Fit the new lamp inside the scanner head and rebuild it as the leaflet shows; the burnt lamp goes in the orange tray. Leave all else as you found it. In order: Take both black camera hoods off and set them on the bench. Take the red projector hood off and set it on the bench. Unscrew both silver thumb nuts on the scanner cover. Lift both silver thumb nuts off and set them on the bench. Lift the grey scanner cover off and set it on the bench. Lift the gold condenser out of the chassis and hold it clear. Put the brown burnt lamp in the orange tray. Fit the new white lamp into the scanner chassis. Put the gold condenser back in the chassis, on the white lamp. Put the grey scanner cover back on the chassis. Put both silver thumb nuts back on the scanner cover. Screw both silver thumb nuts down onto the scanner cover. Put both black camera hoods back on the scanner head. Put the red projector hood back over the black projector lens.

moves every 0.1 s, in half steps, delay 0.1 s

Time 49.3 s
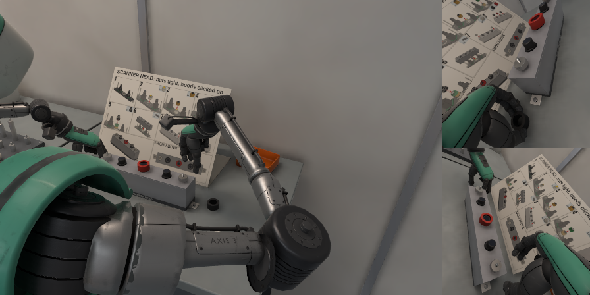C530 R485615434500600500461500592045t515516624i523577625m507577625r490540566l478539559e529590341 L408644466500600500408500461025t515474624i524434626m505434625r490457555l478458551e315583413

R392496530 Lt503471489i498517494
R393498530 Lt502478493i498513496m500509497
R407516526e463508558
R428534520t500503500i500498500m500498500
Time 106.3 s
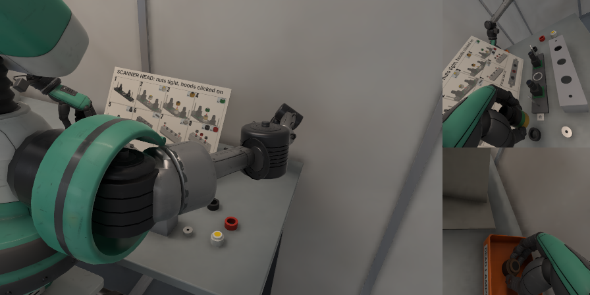C530 R543641485500600500462500592023t515527624i524567625m506563625r490543556l478542551e526577387 L408610458500600500401500487024t515472624i523431625m506434625r490457556l478459551e308564420

hold
Rt502522493i498488496m500491496
R500500500t501508498i499496499m500497499
R500498500t500499500i500501500m500501500
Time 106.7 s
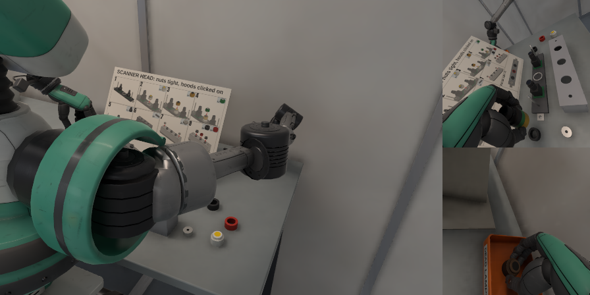C530 R543641485500600500462500592023t515527624i524567625m506563624r490543556l478542551e526577387 L408610458500600500401500487024t515472624i523431625m506434625r490457556l478459551e308564420

Rt500499500i500501500
Rt500499500i500502500m500502500
Rt500499500i500502500m500503500
R499492498t500495499i500506500m500507500r500499501l500499501
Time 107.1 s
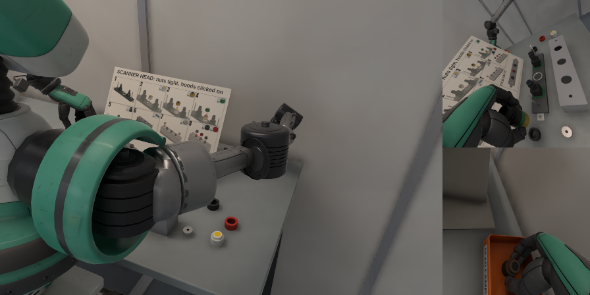C530 R543641485501600500462500592029t515524624i524569625m506566625r490543556l478542551e526577387 L408610458500600500401500487024t515472624i523431625m506434625r490457556l478459551e308564420

R500470500t500495500m500507501r500497503l500500503
R502446499t500497500i500503500r500498506l500499504
R500434500i500500501l501497504
R499436498l501498504e510464492
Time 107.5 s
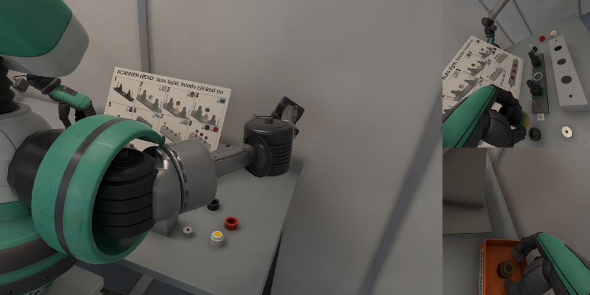C530 R543632485501600500462500592039t515520624i524574625m506573625r490540561l478540555e528573386 L408610458500600500401500487024t515472624i523431625m506434625r490457556l478459551e308564420

R499458498i500499500r500500502l501499504
Rr500500502l501500502
Rr500500502l500500502
Rr500500502l500500501
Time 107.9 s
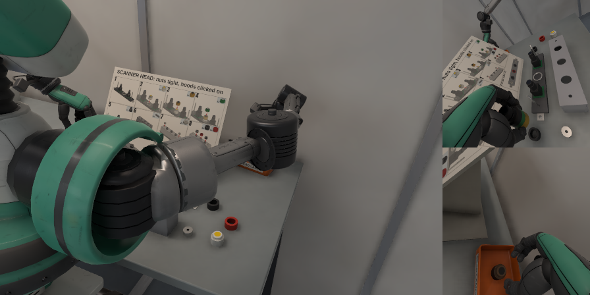C530 R543627485500600500462500592038t515520624i524573625m506573625r490540564l479539559e529570385 L408610458500600500401500487024t515472624i523431625m506434625r490457556l478459551e308564420

Rr500500502 B499500500
R500498500 B491499500
B476499500
B460498501
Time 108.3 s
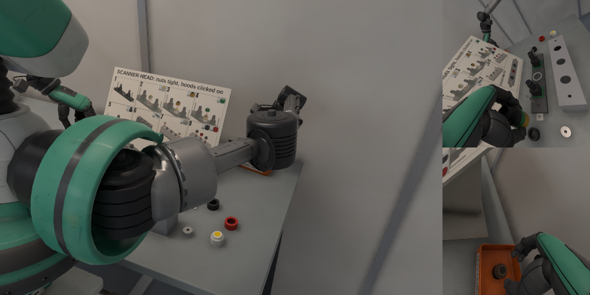C530 R542629482500600499461501592038t515520624i524573625m506573625r490540566l478539559e527570381 L407611455500600499401500487024t515472624i523431625m506434625r490457556l478459551e307564417

B451497501
B451497501
B460498500
B476499500
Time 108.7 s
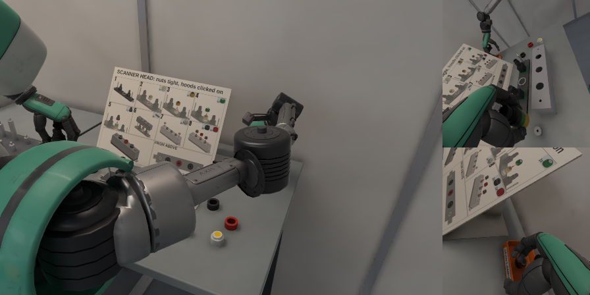C530 R535626464501600501461500592038t515520624i524573625m506573625r490540566l478539559e523570368 L401609436500600501401500486024t515472624i523431625m506434625r490457556l478459551e302564402

hold
hold
hold
hold
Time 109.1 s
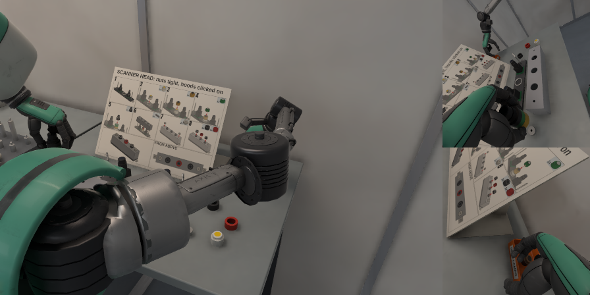C530 R535628462500600499461501592038t515520624i524573625m506573625r490540566l478539559e521570362 L400611435500600499401500486024t515472624i523431625m506434625r490457556l478459551e300564397

hold
hold
hold
hold
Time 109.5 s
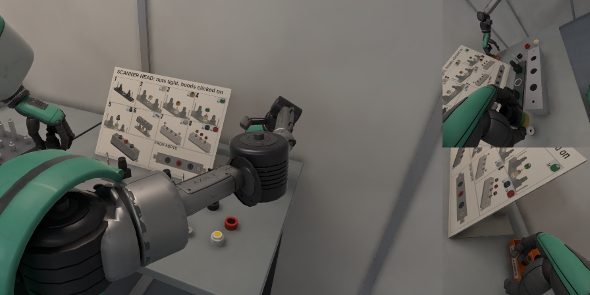C530 R534627461500600500461500592038t515520624i524573625m506573625r490540566l478539559e521570362 L400610434500600500401500486024t515472624i523431625m506434625r490457556l478459551e300564396

R491502473t500497500i500504500m500504500
R479504442
R470506415
R463508403e553484397
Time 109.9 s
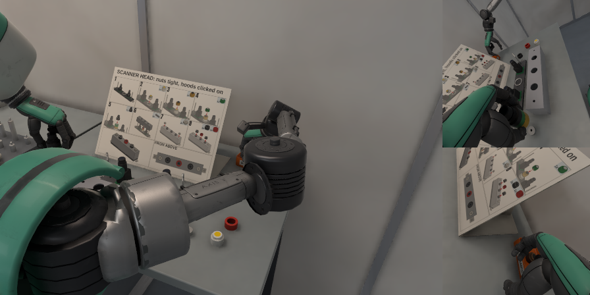C530 R531628452501600500461500592044t515517624i524577625m506577625r490540566l478539559e529568350 L400610434500600500401500486024t515472624i523431625m506434625r490457556l478459551e300564397

R460510395e544486396
R458510396e534490396
R458510396e524496400
R460510395e516500401
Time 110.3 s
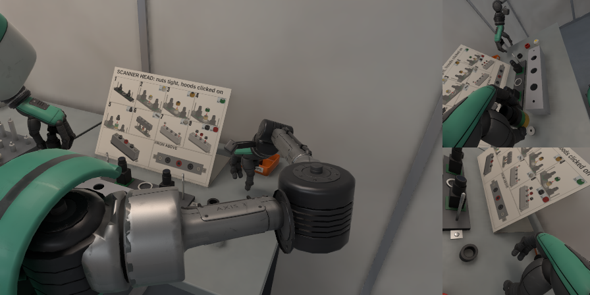C530 R523630434501600501461500592045t515517624i524577625m506577625r490540566l478539559e535566333 L400610434500600500401500486024t515472624i523431625m506434625r490457556l478459551e300564397

R460510395499498503500e509504404
R460510395
R461510397
R462512399
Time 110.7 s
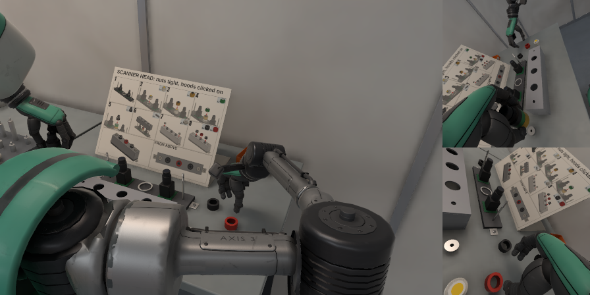C530 R515632413501600501461499592045t515517624i524577625m506577625r490540566l478539559e537567313 L400610434500600500401500486024t515472624i523431625m506434625r490457556l478459551e300564396

R467510412
R474508429
R485504458
R494502485 Lt502472490i498519494
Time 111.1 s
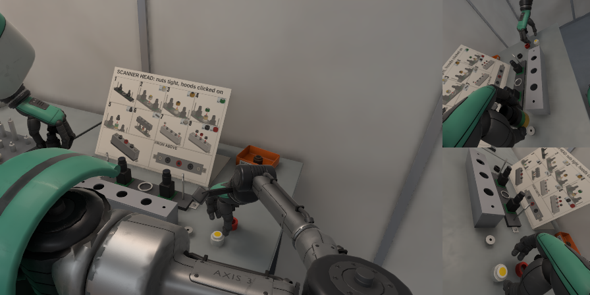C530 R508634396501600501461500592045t515517624i524577625m506577625r490540566l478539559e534570294 L400610434500600500401500486024t515472624i523431625m506434625r490457556l478459551e300564397

hold
hold
R500516500
R497532499t500503500i500498500m500497500
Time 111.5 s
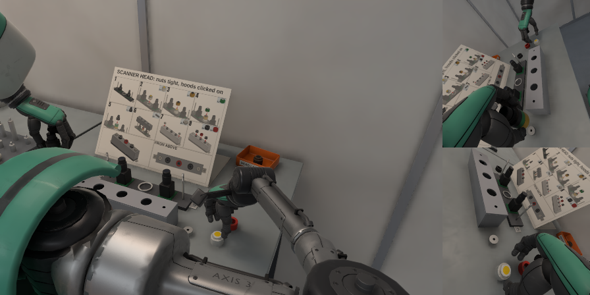C530 R508635396500600500461500592045t515517624i524577625m506577625r490540566l478539559e534570294 L400610434500600500401500486024t514472624i524432625m506434625r490457556l478459551e300564397

R497540499t500505500i500495500m500495500 Lt504471489m500513495
R498536501m500495500
R500522500t500504500i500495500m500495500
R500508500t500503500i500495500m500495500
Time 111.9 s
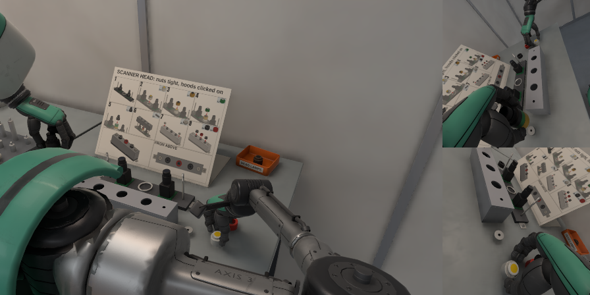C530 R508642396500600500461500592035t515521624i524572625m506572625r490540566l478539559e535570296 L400610434500600500401500486024t514472624i524432625m506434625r490457556l478459551e300564396

Rt500503500i500495500m500495500
Rt500503500i500495500m500495500
Rt500503500i500495500m500495500
Rt500499500i500501500m500495500
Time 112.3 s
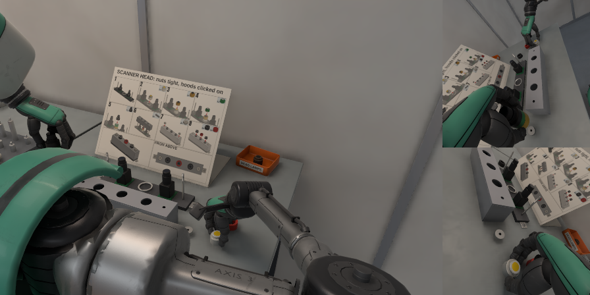C530 R508642396500600500461500592027t515524624i524567626m506566626r490540566l478539559e535570296 L400610434500600500401500486024t514472624i524432625m506434625r490457556l478459551e300564396

Rt500505499i499497499m500497499
Rt501518496i499492498m500493497r500501498l501500498
Rt502524493i499489497m500491495r500500497 Lt505471489
Rr500500497l501500497
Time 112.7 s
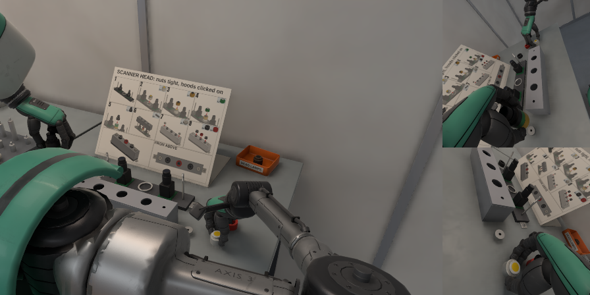C530 R508642396500600500461500592025t515525624i524566625m506564626r490540565l479539558e535570296 L400610434500600500401500486024t514472624i524432625m506434625r490457556l478459551e300564396

Ri498488497m500489496r500500497
R499498498r500500497l501500497
Rr500500497
hold
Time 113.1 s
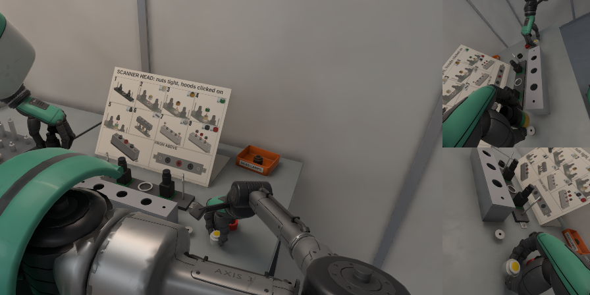C530 R508642396500600500461500592024t515526624i524566626m507564626r490540561l479539555e535570296 L400610434500600500401500486024t515473624i524432625m506435625r490457556l478459551e300564397

Rm499489495r500501497l500500498
hold
R500496500
R500488500t502522494r500501498l500501499
R492470507
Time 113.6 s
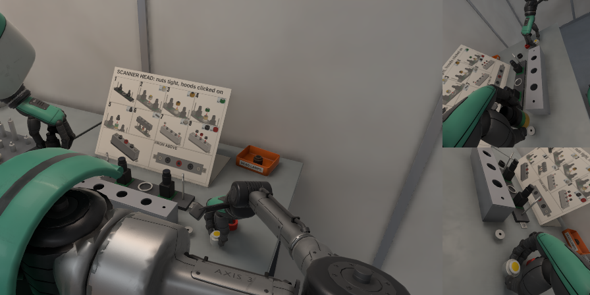C530 R508642396500600500461500592024t515526624i524566626m506564625r490541558l479539553e535570296 L400610434500600500401500486024t515473624i524432625m506435625r490457556l478459551e300564397

R480450519
R464434534r499501499l500501499
R450430546
R441430552
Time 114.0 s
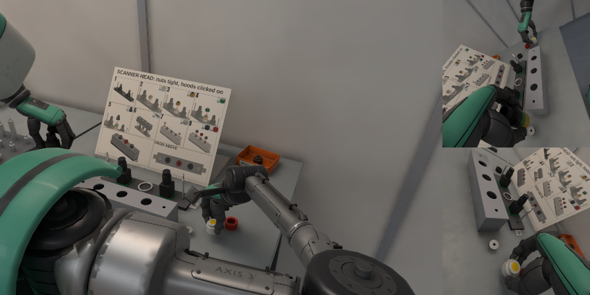C530 R503631400500600500461500592024t515525624i524565626m506563625r490542556l478541551e536568301 L400610434500600500401500486024t515473624i524432625m506435625r490457556l478459551e300564397

R438430555e510470574
R435434558
R432442562
R427458564
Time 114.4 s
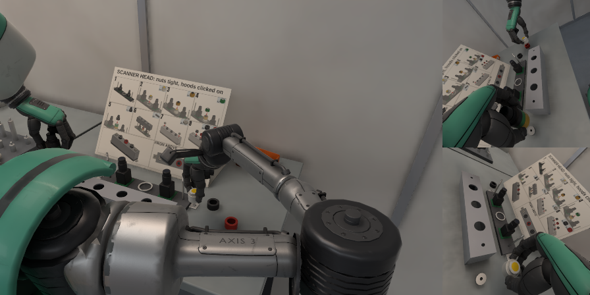C530 R490618412500600500461501592024t515525624i524565626m506563625r490542556l478541551e537562318 L400610434500600500401500486024t515473624i524432625m506435625r490457556l478459551e300564397

R422476570
R419490571t502524493i498487496r500501500l500501500e474470607
R418494574t503527491i498486495m500488495
R418496574t503530490i498484495m500486494
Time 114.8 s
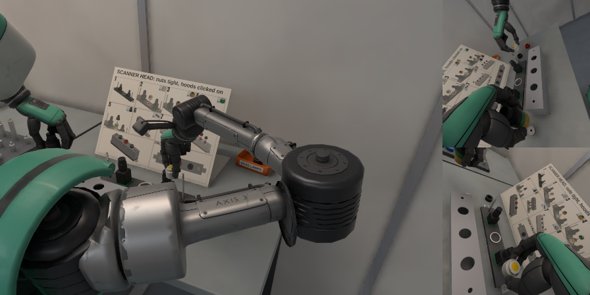C530 R474613426500600499460501592024t515526624i524565626m506563625r490543556l478542551e532557340 L400610434500600500401500486024t515473624i524432625m506435625r490457556l478459551e300564397

R417500572t503531489
R430522561
R451558544i497484494e466514559
R475582523
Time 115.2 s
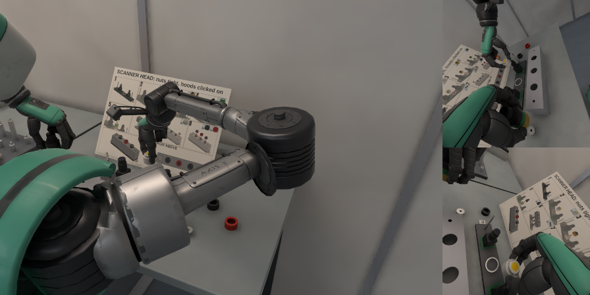C530 R458615440500600499460501592023t515526624i524565626m507564625r490543556l478542551e523557357 L400610434500600500401500486024t515473624i524432625m506435625r490457556l478459551e300564397

R492580507
R500558500
R501530497
hold
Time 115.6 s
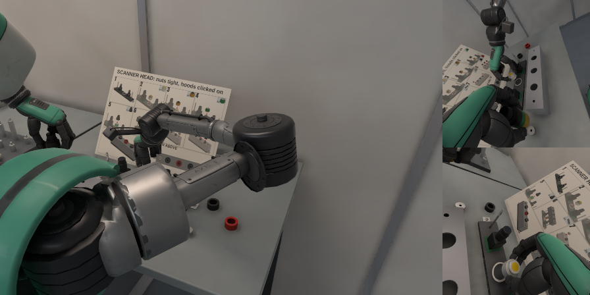C530 R456629442500600499461501592023t515526624i524565625m507563625r490543556l478542551e522561360 L400610434500600500401500486024t515473624i524432625m506435625r490457556l478459551e300564397

R502500499
hold
R500504500
R498516501
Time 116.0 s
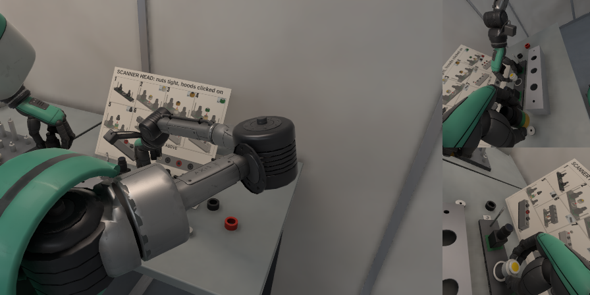C530 R456630442500600500461500592023t515526624i524565625m507563625r490543556l478542551e522562360 L400610434500600500401500486024t515473624i524432625m506435625r490457556l478459551e300564397

R498526501
R498530501
R498528501
R498522501t504531489e496506506
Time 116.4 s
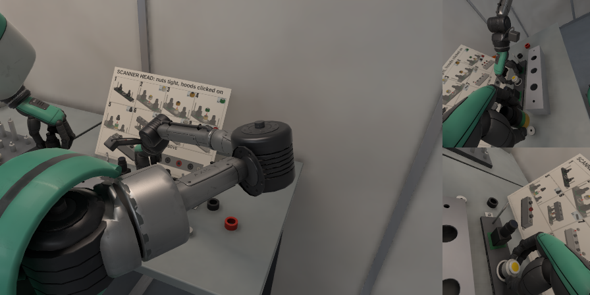C530 R456636443500600499461501592023t515526624i524565625m507563625r490543556l478542551e521565361 L400610434500600500401500486024t515473624i524432625m506435625r490457556l478459551e300564397

R500518500e497502503
R500516500
R499512498
R499508498
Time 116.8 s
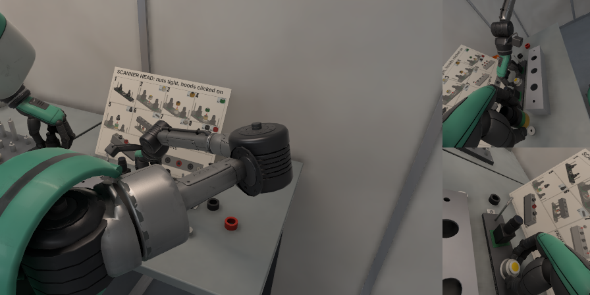C530 R456639443500600500461500592023t516525624i524565625m507563625r490543556l478542551e521566362 L400610434500600500401500486024t515473624i524432625m506435625r490457556l478459551e300564397

hold
hold
R501502497t502517496i499492498m499493498
R501500497t500501500i500500501m500500501
Rt500499500i500501500m500501500
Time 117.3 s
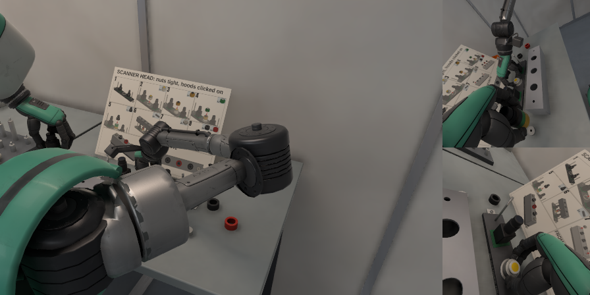C530 R456639443500600500461500592024t516525625i524565625m507563625r490543556l478542551e521566361 L400610434500600500401500486024t515473624i524432625m506435625r490457556l478459551e300564397

R500500500t500499500i500501500m500502500
R500500500t500499499i500502499m500503499
R500496500t500498500i500503500m500503500
R500482500t500493500i500508500m500511500r500499502l501498502
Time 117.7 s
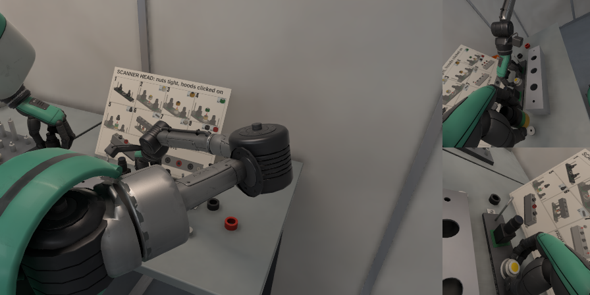C530 R456639443500600500461500592029t516522624i524568625m507566625r490543556l478542551e521566361 L400610434500600500401500486024t515473624i524432625m506435625r490457556l478459551e300564397

R500460500i500508500m500511500r500498506l500499503 L504498500
R502428499t500496500m500508500r500499505l501498505 L525500503500496500500
R503404497500502500500t500501500i500501500m500501500e509456484 L552502507500492500500
R512400482500512500500t500496500i500505500m500504500r500500502l500500502e513450473 L580506511500490500500
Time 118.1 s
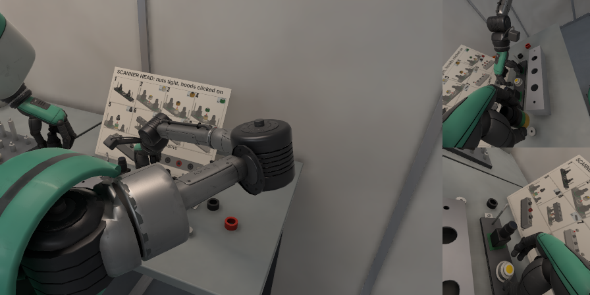C530 R456631443500600500461500592045t515516625i524576625m507577625r490541561l478540555e522563360 L401610434500600500401500485024t515473624i524432625m506435625r490457556l478459551e301563398

R523414461500524500500t500490500i500511500m500510500r500500502l500500502e520456459 L595506516500488500500
R538448433500542500500t500488500i500513500m500512500r500500502e529466443 L602506517500486500500i497519493m500512495
R547482412500556500500r500500502e537486431 L604506517500484500500
R551502402500558500500l501500501e537498427 L606506516502484499500
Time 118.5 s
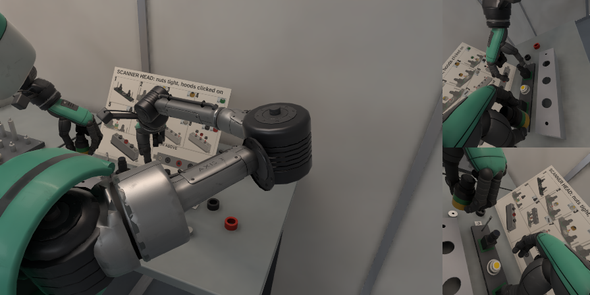C530 R461614433500600500481500598065t515507625i524588626m507587625r490541564l478540558e528554348 L422612438499600499403499476024t515473624i524432625m506435625r490457556l478459551e319554415

R552508399500556500500l501500501e530504430 L606506516502484499500
R551518402497560499500r500499501 L604508517502484499500
R547526412497562499500l500500501 L599512516501486497500
R532542440497546499500r500499501 L583536514501488497500
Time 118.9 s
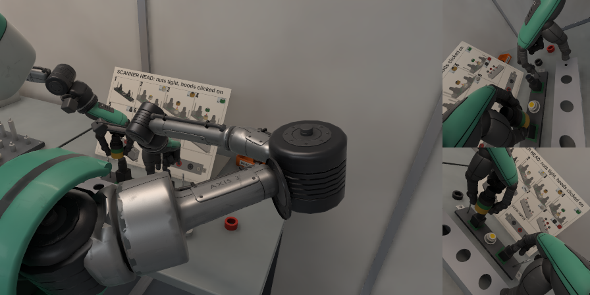C530 R472617413500600501522499597070t515504625i524589625m507589625r490541565l479539559e533556335 L443613441499600500406499466024t515473624i524433625m506435625r490457556l478459551e340549424

R515550468497524499500 L562560510501490497500e573512520
R504538488 L533572506e546518514
L512564504
L498538501500500500500
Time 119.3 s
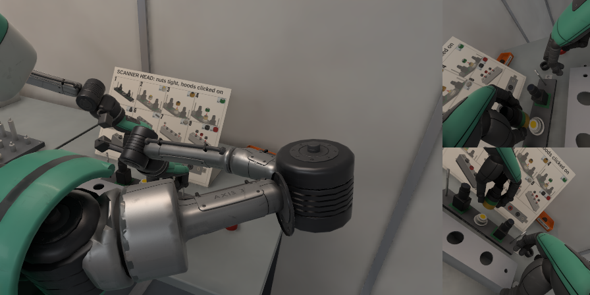C530 R475624407500600500538500593070t515504625i524589625m507589625r490540566l479539559e534559335 L454623443500600500408500461024t515473624i524433625m506435625r490457556l478459551e350552427

R499500498500500500500 L497514499500500500500
hold
L500498500
hold
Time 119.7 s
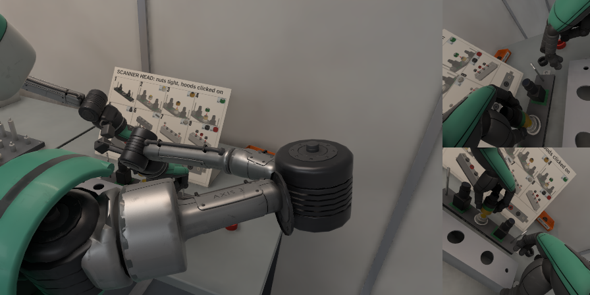C530 R475624407500600500538500593070t515504625i524589625m507589625r490540566l479539559e534559335 L454628443500600500408500461024t515473624i524433625m506435625r490457556l478459551e351554428

hold
L497498499
hold
hold
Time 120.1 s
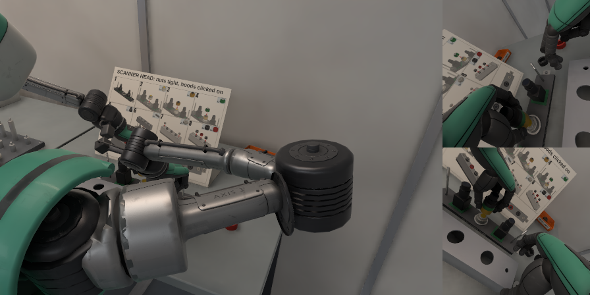C530 R475625407500600500538500593070t515504625i524589625m507589625r490540566l479539559e534559335 L454628443500600500408500461024t515473624i524433625m506435625r490457556l478459551e351554428

hold
L500520500
L500538500
L499538498
L500522500
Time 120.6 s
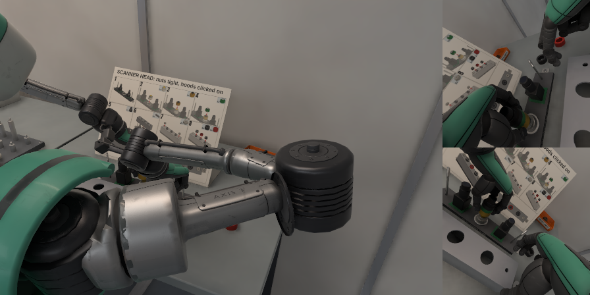C530 R475625407500600500538500593070t515504625i524589625m507589625r490540566l479539559e534559335 L454633443500600500408500461024t515473624i524433625m506435625r490457556l478459551e351557428

L500516500
L500516500
L499512498
hold
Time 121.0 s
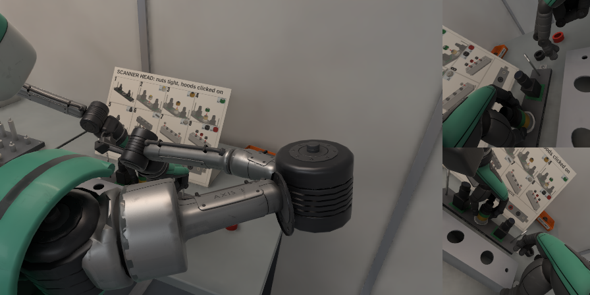C530 R475624407500600500538500593070t515504625i524589625m507589625r490540566l479539559e534559335 L454636443500600500408500461024t515473624i524433625m506435625r490457556l478459551e352558429

hold
L498504501t503477493i498514496m500508498
L498502501t501492498i499505499m500503499
L500500500t500501500i500499500m500499500
Lt500501500i500499500
Lt500501500i500498500m500498500
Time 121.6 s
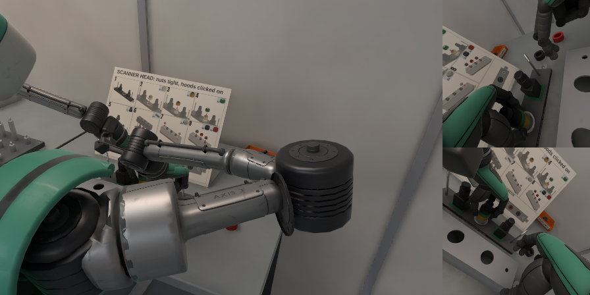C530 R475625407500600500538500593070t515504625i524589625m507589625r490540566l479539559e534559335 L454636443500600500408500461028t515475625i524431625m506434625r490457556l478459551e352558429

L497496499t500502500i500498500m500498500
L499478498t500506500i500494500m500494500r500501501l500501501
L500454500t500509500i500491500m500491500r500500503l500501504e493472494
L500430500t500506499r500501504l500501503
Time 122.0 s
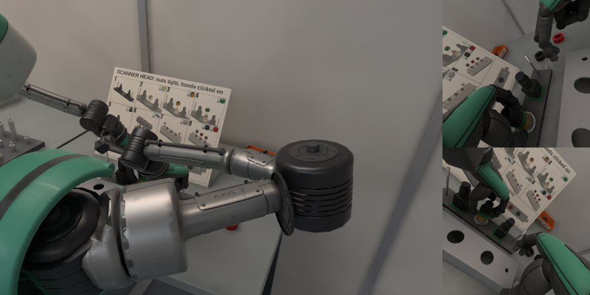C530 R475625407500600500538500593070t515504625i524589625m507589625r490540566l479539559e534559335 L454634443500600500408500461037t515479625i524426625m506429625r490457557l478459552e352557428

L495416498500498500500t500501499i500499500m500498500r500504505l501501506
L475420491500486500500t500504500i500496500m500495500r500502506l501501504
L450432483501470502500t500510500i500490500m500490500l501501504
L424460472501454502500t500512500i500488500m500487500r500499503e436466474
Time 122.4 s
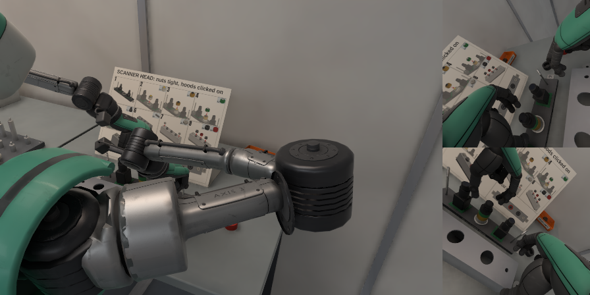C530 R475625407500600500538500593070t515504625i524589625m507589625r490540566l479539559e534559335 L449617442500600500412500452054t515487624i524417625m506419625r490460564l479461559e344549425

L406488464498444501500i500493500r500500502e431480472
L399504463498444501500m500496500
L399510463499446503500
L404518465499442503500
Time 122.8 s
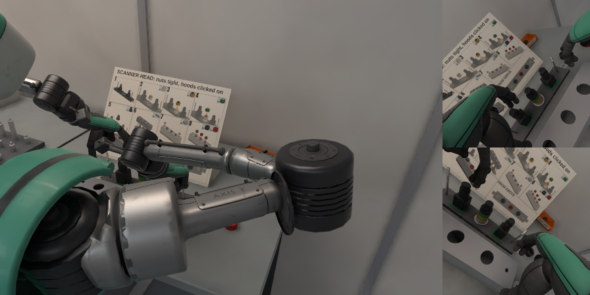C530 R475624407500600500538500593070t515504625i524589625m507589625r490540566l479539559e534559335 L430615434501600500436501423070t515495624i524411625m506411625r490460566l479461560e330547419

L412530469499440503500
L439542477499456503500e488514496
L469550487e501510504
L490536496499494503500e505510507
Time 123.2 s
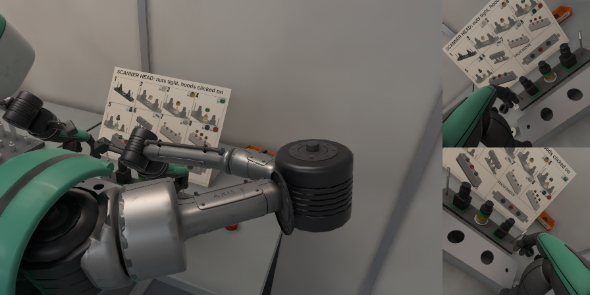C530 R475625407500600500538500593070t515504625i524589625m507589625r490540566l479539559e534559335 L417622430501600500462500408070t515495624i524411625m506411625r490460566l479461560e325550417

Le506508504
hold
L499500498
hold
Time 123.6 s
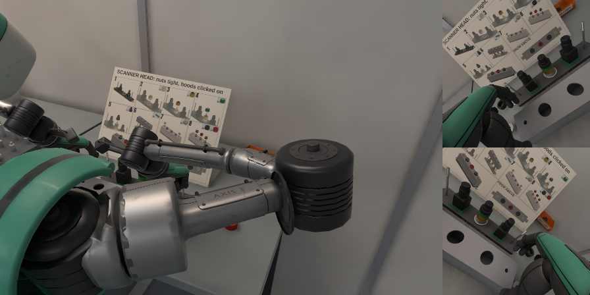C530 R475624407500600500538500593070t515504625i524589625m507589625r490540566l479539559e534559335 L416625430500600500463500407070t515495624i524411625m506411625r490460566l479461560e326551418

hold
L500502500
hold
hold
hold
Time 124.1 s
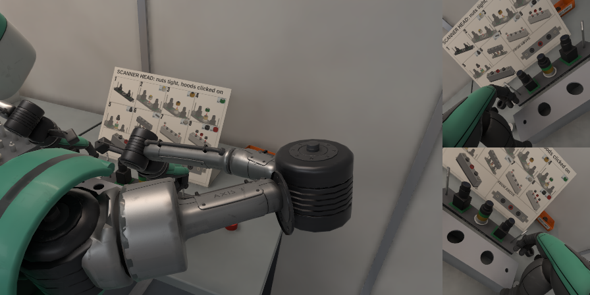C530 R475625407500600500538500593070t515504625i524589625m507589625r490540566l479539559e534559335 L416625429500600500463499407070t515495624i524411625m506411625r490460566l479461560e326551418

R498516501 L503516501
R498532501500498500500t500502500i500497500m500497500 L503532501t500495500i500504500m500503500
R500542500t500504500i500495500m500495500 L503542501t500493500i500506500m500505500
R500536500m500495500e500510506 L502538499502500499500t500493500i500506500m500505500e512510513
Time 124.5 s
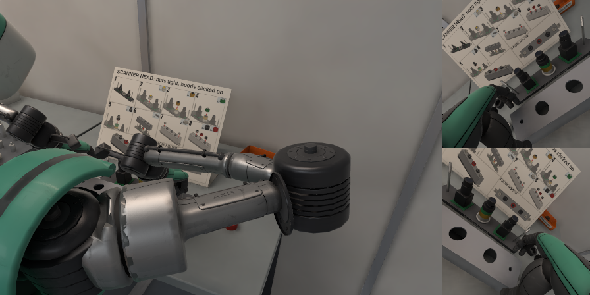C530 R475630407500600500537500593065t516506625i524587625m507586625r490540566l479539559e534561336 L417630430500600499463499407063t515491624i524414625m506413625r490460566l479461560e327553420

R499524498t499504500i500495500m500495500 L499524498t500494500i500506500m500505500
Rt499504500i500495500m500495500 Lt500500501i500505500m500505500
R500500500i500495500m500495500 Lt500501500i500501500m500505500
Rt500504500i500495500m500495500 Lt500495500i500502500m500501500
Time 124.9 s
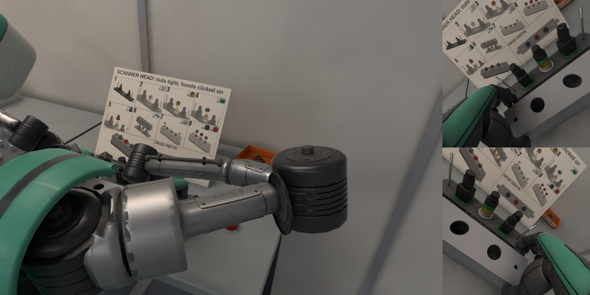C530 R475633407500600500537500593056t515510625i524581625m507581625r490540566l479539559e534562337 L417633430500600500463500407056t515490625i524419625m506419625r490460566l479461560e328554421

Rt500499500i499500500m499500500 Lt501482498i499506500m500505499r500500498l500499498
Rt501510499i499496499m500496499r500500499l500500499 Lt502472495i499512499m500510498r500500497l501500497
Rt501522497i499491499m500491498r500500497l500500497 Lt502470494i499515498m500513497r500500497l501500497
Rt502530495i499486498m500486497l501500497 Lt502470494i499517498m499515497r500500497l501500497
